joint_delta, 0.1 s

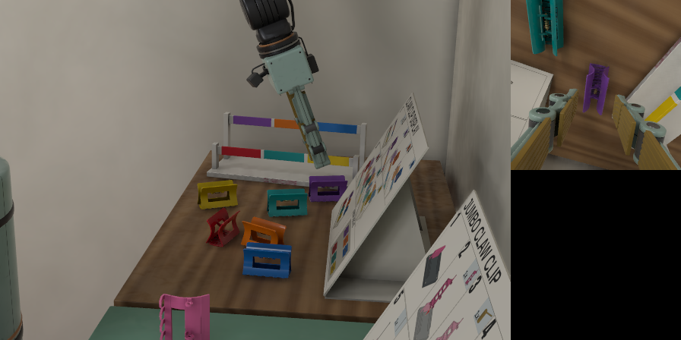R joints 39 46 109 -56 15 91, 637 -577 890, 9 -35 -93, 97 24 0, 52. Torso joints 160. Camera -1140 -656 1386, 95 11 -29, 12 -99 1

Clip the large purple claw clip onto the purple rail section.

R500500499503501498500
